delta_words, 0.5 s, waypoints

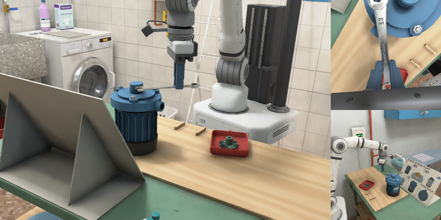R 44 275 942, 1 100 0, -18 0 98, 12. Base. Camera 493, 1 35 94, 100 -3 0

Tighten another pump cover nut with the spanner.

R right 1 down 20 ccw 2 close 12
